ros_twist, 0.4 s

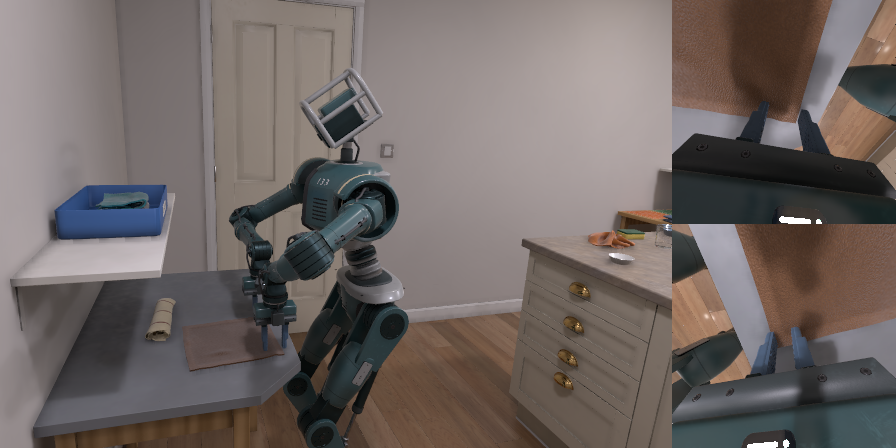R 285 -40 785, 0 1 -100, 100 0 0, 22. L 285 174 787, 0 0 -100, -100 0 0, 42. Base. Camera 532 1320 1426, -33 -91 -24, -94 33 4

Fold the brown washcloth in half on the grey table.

right_twist: {linear: {x: 0.099, y: 0.007, z: 0.037}, angular: {x: 0.01, y: -0.01, z: 0.00}}
right_gripper: {position: 0.043}
left_twist: {linear: {x: 0.095, y: -0.010, z: 0.034}, angular: {x: 0.00, y: 0.00, z: 0.00}}
left_gripper: {position: 0.042}
cmd_vel: {linear: {x: 0.000, y: 0.000}, angular: {z: 0.000}}
